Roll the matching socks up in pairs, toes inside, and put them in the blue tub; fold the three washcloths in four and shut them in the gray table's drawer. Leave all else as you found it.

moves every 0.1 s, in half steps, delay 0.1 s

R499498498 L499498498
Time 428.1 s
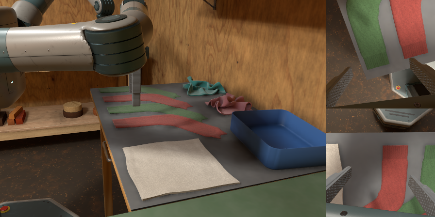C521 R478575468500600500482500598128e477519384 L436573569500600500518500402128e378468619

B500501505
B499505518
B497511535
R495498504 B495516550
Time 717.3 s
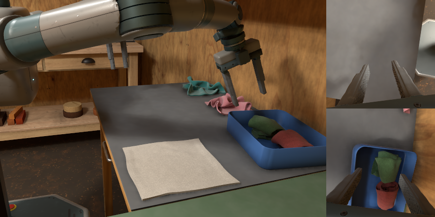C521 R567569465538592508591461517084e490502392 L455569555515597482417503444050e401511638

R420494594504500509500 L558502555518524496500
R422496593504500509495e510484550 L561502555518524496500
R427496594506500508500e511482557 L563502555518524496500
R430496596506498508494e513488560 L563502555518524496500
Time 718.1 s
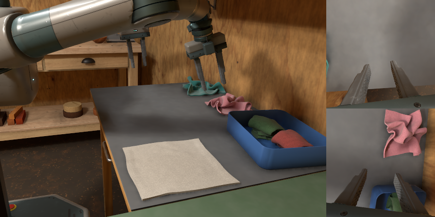C521 R545569496529595513594469516061e493498410 L476571573515599497405514471040e407512635

R456498604506502508500 L572504555514520496500
R462500604506504508494 L572504555510516498500
R465506605509506509500 L574508554506512499500
R466512606509506509500 L575512551503508501500
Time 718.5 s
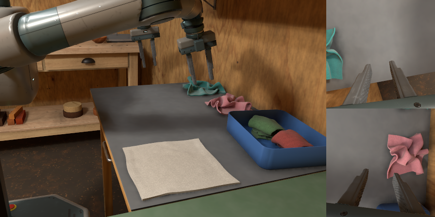C521 R538569513524596515596474513055e495498424 L488572582516599502403516483040e411513633

R467518606509506509500 L577516552500508500500
R468520607509506509495 L579518552500508500500e536514479
R468526607509506509500 L580520553500508500500e541512474
R468530607508506507500 L582522553502508499500
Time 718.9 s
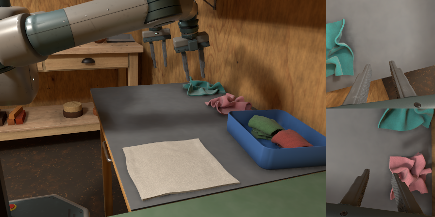C521 R533572531519596519597479509050e495502438 L501575591515599501402515488040e417515630

R471534608508506507500 L583524552502508499500
R471536608508506507495e488536603 L586526553502508499500
R472538610509508509500e483538601 L587528554500508500500
R474536605508508507500 L583528550500508500500
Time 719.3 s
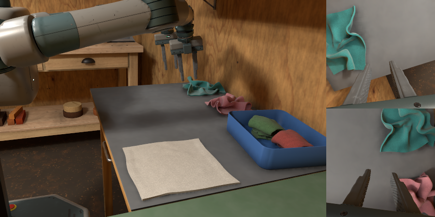C521 R528578549515596522599484504045e493507455 L515579600514599501401514493040e425518624

R482526575507506506500 L561520536
hold
hold
hold
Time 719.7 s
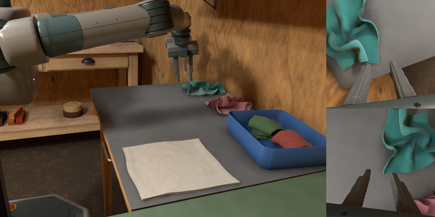C521 R526583561512596524599487501045e492510463 L524583606513599500401513496040e431520620

hold
hold
hold
hold
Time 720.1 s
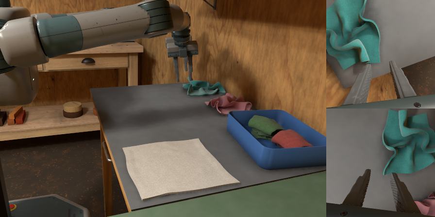C521 R525582561513596524599487501045e492510463 L525583606514599500401514496040e431520620

R497500495 L499496494
R499500494 L501496493
hold
hold
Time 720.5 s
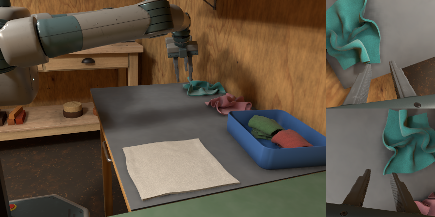C521 R525583561513596524599487501045e492511462 L525582606514599500401514496040e431520619

hold
hold
R509516505497502503500 L501520497502500504500
R518534511494504507500 L505540496502500508500
R523550516490506511500 L508558494501500513500
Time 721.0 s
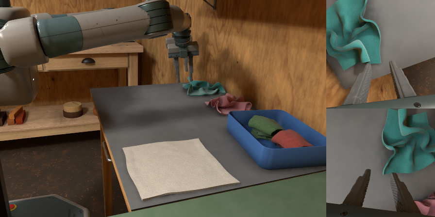C521 R527585562511597523599488500045e491513465 L525585605512599501401512496040e432521618

R522552514490508511500 L511558495500500513500
R515546508492506510500 L514550496
R508540503 L516540497501500506500
R504536498496502502500 L519534498
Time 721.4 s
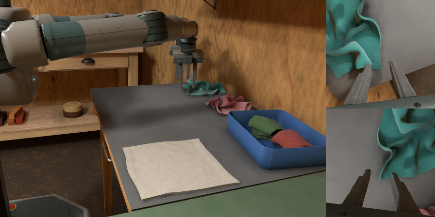C521 R530593564505598518600495497045e488520475 L528594605506600500400506496040e438526613

R504532498 L521528497501500502500
R504528498 L517524499
R501524497500500500497 L513520499500500500497
R498520496500500500497 L508516498
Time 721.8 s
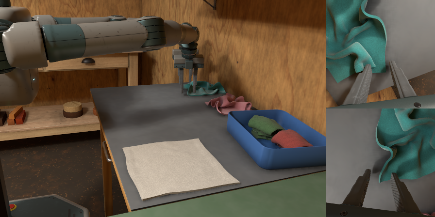C521 R531599564505598517600495497042e487524477 L531599605505600500400505496037e442529608

R498514496 L505514497
hold
R499504498
hold
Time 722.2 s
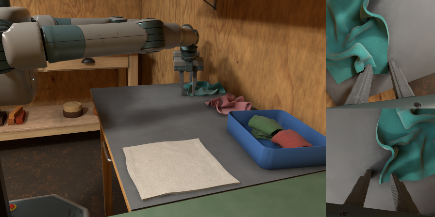C521 R531600564506598517600495497042e487525477 L532600605505600500400505496037e443530607

hold
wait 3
R501500497500500500497e495506504 L497486499e504488494
R503500497500500500493 L495468498
R504500498 L488454499
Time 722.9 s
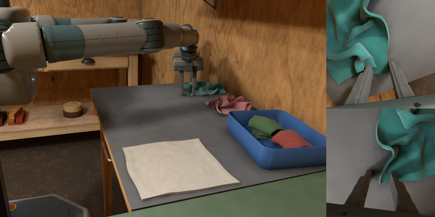C521 R531600564506598517600495497035e487525477 L532599605505600500400505496037e442528607

R503500497502500499494 L481450498
R505500497 L470454496
R505500497502500499495 L463464495
R507500497 L459482497
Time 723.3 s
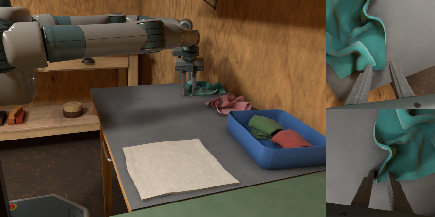C521 R532600564506598517600494497024e487525477 L529592605505600501400505496037e439524612

R505500497500500500495 L461502496
R505500497 L470520496
R505500497500500500494 L480530496
R507500497 L497536497
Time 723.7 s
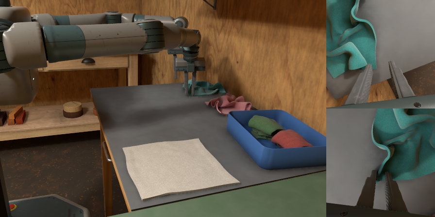C521 R533600564506598517600494497012e487526478 L523592605505600501400505496037e435525616

R505500497500500500497 L508534498
R507500497 L522524499
R507500497500500500497 L528514498
R507500497 L532506498
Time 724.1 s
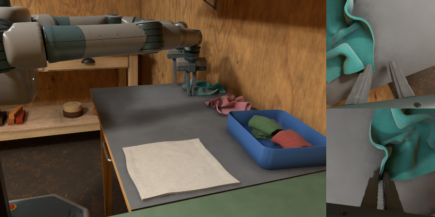C521 R535600564506598517600495497005e486526479 L525598605505600500400505496037e437528614

R503502497 L533502500
R503500497 L529502500
R503500497502500499495 L522504499
L513508499
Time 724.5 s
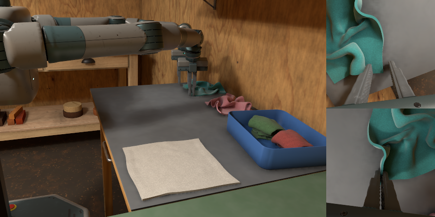C521 R535600564505598517600495497003e486526480 L530599605505600500400505496037e442529608

Re497508503 L505510497e512504483
L503508497
L501504497
hold
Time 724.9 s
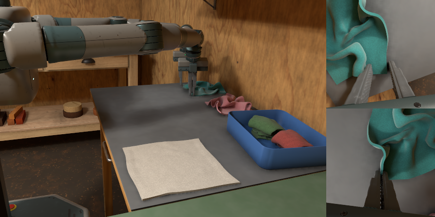C521 R535600564505598517600495497003e486526480 L531600605505600500400505496037e442529607

hold
L501500497500500500495
L501500497500500500490
L503500497
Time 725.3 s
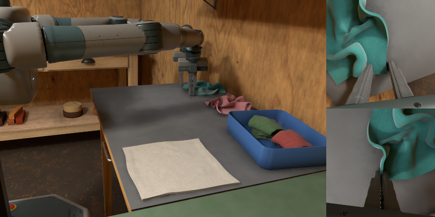C521 R535600564505598518600495497003e486526480 L532601605505600500400505496027e443529607

L504498498500500500497
hold
L504498498
hold
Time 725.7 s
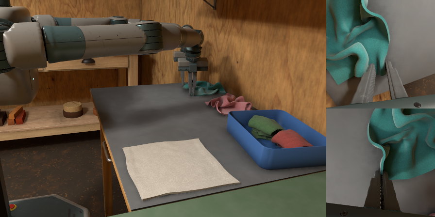C521 R535600564505598518600495497003e486526480 L532600605505600500400505496024e443529606

hold
hold
L499498498502500499495
L501498497502500499490
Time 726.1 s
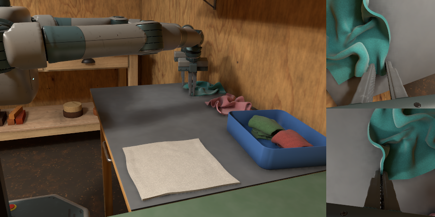C521 R535600564505598518600495497003e486526480 L533600605505600500400505496022e444529606

L501498497
L501498497500500500496
L501498497
L501498497
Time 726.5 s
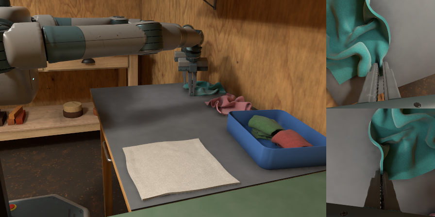C521 R535600564505598518600495497003e486526480 L533600605505600501400505496010e444529605

hold
hold
hold
L499500498500500500497
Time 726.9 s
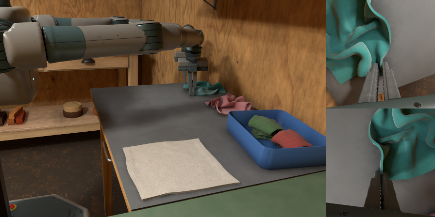C521 R535600564505598518600495497003e486526480 L533600605505600500400505496010e444529605

L501498497
hold
hold
hold
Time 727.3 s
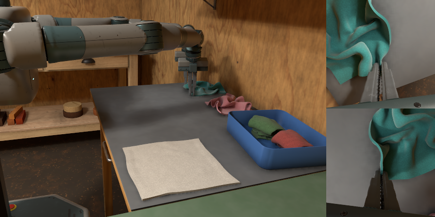C521 R535600564505598518600495497003e486526480 L534600605505600500400505496005e445529604

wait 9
L501500497
hold
hold
L499498498
hold
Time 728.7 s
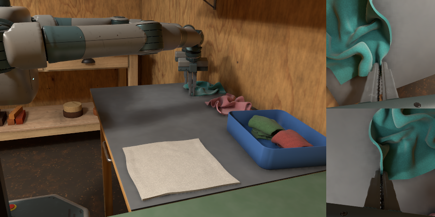C521 R535600564505598518600495497003e486526480 L534600605505600500400505496005e445529604

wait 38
R496490491498496496500 L489488494501496497500
R492480484497490495500 L476478491501492493500
R485472478498486492500 L465470487500490491500
R480468476498484492500 L458466484500488491500
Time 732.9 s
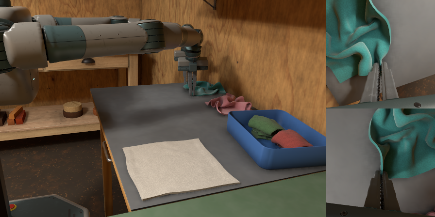C521 R535599562507598517600493501003e488524476 L532598605508600501401508492005e441528610

R476470472498482492500 L451470481501486493500
R474474468497480493500 L447476481501484493500e456482547
R470480463497478493500 L442480479499482494500
R468480460497478493500 L436480477499482494500
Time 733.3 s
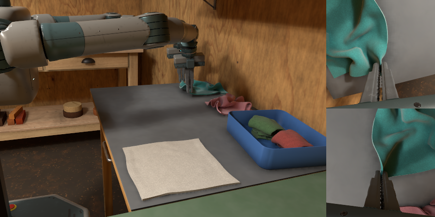C521 R531594558510598516599488511003e491519468 L524594602512599503402513484005e432524619

R463482458497478493500 L430482473500480496500
R460482457495478494500 L427482472500480496500
R456486457496478495500 L427486472500480496500
R453490460496478495500 L426490473500482496500
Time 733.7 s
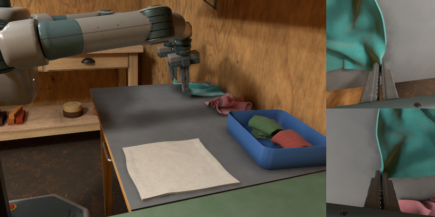C521 R525592551513598516596484524003e494514459 L512591598516599505405516473005e423522627

R449494462e507478464 L424494474
R446496464497492497500 L423496472
R439498464 L422498470500498500500e463494524
R435498464 L420498471
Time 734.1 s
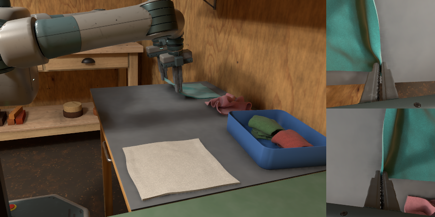C521 R517591546514598515594482530003e495510452 L500591594517598506407518469005e415522632

R429498465 L420498471
R424498465497500499500 L419498472
R420498466 L418498470
R416498466496500500500 L416498471
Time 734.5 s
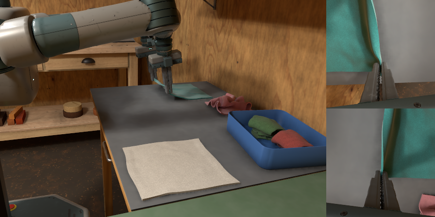C521 R505591541514598514594482530003e495506448 L487591589517598506407518468005e408521636

R412498466 L413498470
R412498468 L417500472e466498516
R435498475 L440500479
R465498486498498501500
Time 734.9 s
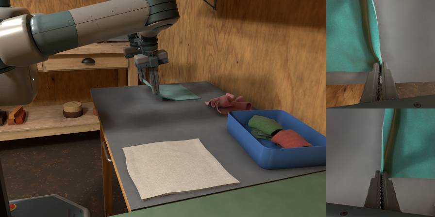C521 R491591536515598513594482530003e494503446 L474591585518598506407518468005e401521639

R488500492 L489498494
hold
hold
hold
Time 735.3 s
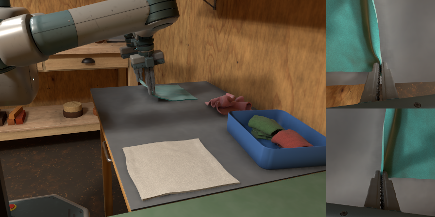C521 R490591535514598512594483531003e494503446 L473591584517598506407518468005e401521640

hold
R472498487499500503500 L471498489500498504500
R445500477497500508500 L445500477497498508500
R422500470496500511500e498492496 L423500467497500512500
R414500467495498513500 L416500466495500513500
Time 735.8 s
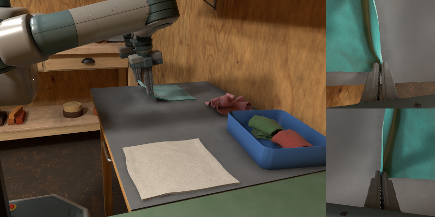C521 R485592534512599512594485531003e494502445 L468591582514599505407515468005e399521640

R413500465495498513500 L413500465496500515500
R413500465494498516500 L413500465496500515500
R412500463494498516500 L412502463494500516500e488496503
R412500463493498519500 L412502463495500518500
